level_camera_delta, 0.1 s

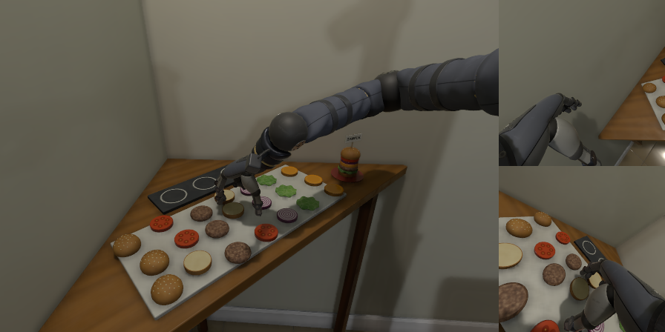R -28 390 543, 0 100 0, -87 -1 50, 85, tips 15 -4 124, 24 96 126, 7 97 125, -10 40 66, -21 39 59. L -251 118 158, 0 100 0, 91 0 -40, 96, tips 15 12 123, 21 -106 124, 4 -106 125, -13 -107 122, -28 -104 102. Camera 443, -1 47 88, 100 1 0

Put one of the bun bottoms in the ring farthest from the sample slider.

R499499501500500500499t500502500i500500500m500499500r500500501l501500500 L500500500
